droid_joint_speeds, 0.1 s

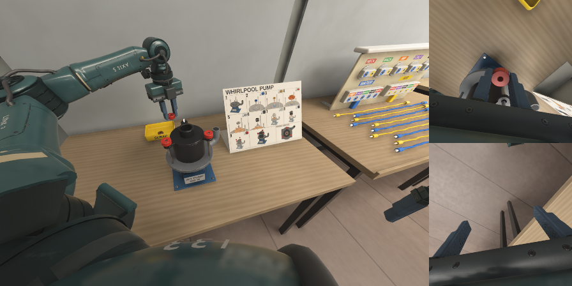R joints -27 133 25 119 -60 65 -138, 383 -279 205, 0 0 -100, 0 100 0, 110. L joints 103 70 -90 93 -86 102 94, 449 421 226, 0 1 -100, 95 -33 0, 28. Torso joints 331. Base. Head 29 41. Camera 103 40 506, 66 36 -66, 48 -88 0

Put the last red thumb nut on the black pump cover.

[0.02, -0.01, 0.00, -0.01, 0.01, 0.02, -0.01, 0.00, 0.35, -0.25, -0.11, 0.13, 0.25, 0.14, 2.09, 0.86, -0.008, 0.000, 0.000, 0.00, 0.00, 0.00]
